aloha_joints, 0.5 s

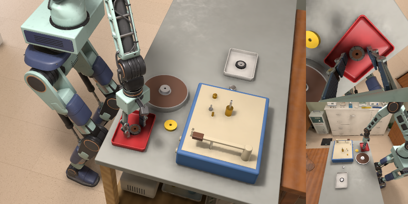R joints 33 41 -6 113 9 26 -16, 381 -277 807, 0 0 -100, -50 -87 0, 59. Torso joints 364. Base. Camera 667 -1010 1822, -19 64 -75, 95 30 1
[0.582, 0.722, -0.103, 1.974, 0.156, 0.449, -0.276, 0.43, 0.364, 0.000, 0.000, 0.000]

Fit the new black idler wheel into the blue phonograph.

[0.464, 0.590, -0.137, 1.987, 0.139, 0.568, -0.171, 0.44, 0.364, 0.000, 0.000, 0.000]
